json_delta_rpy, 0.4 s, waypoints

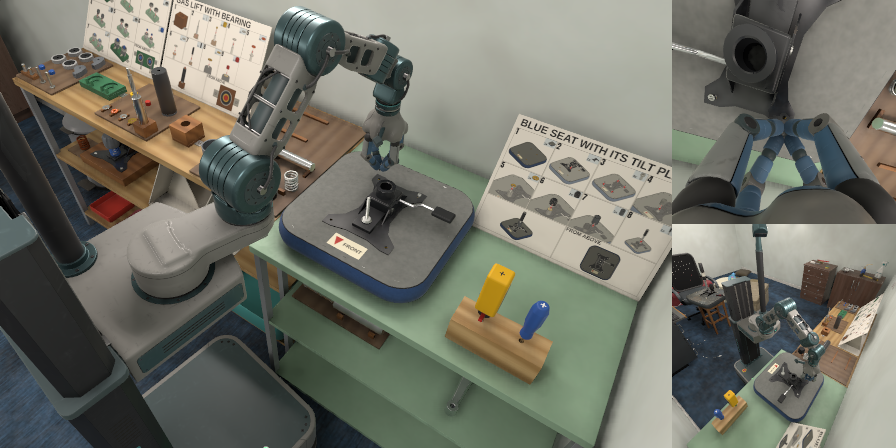R 651 -42 122, 0 0 -100, 31 95 0, 8, tips 0 -13 157, 13 0 157, 0 14 157, -13 0 158. Base. Camera -169 -617 921, 52 46 -72, 68 -73 2

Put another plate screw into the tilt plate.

{"arm": {"position": {"x": 1.2, "y": 0.4, "z": -29.3}, "grip": 0.00, "thumb": {"thumb_x": 0.0, "thumb_y": 1.4, "thumb_z": -1.0}, "index": {"index_x": -2.1, "index_y": 0.0, "index_z": -1.0}, "middle": {"middle_x": 0.5, "middle_y": -3.3, "middle_z": -1.3}, "ring": {"ring_x": 2.6, "ring_y": 0.0, "ring_z": -1.3}}, "base": {"forward": -0.1, "left": 0.0, "turn_left": 0.0}}
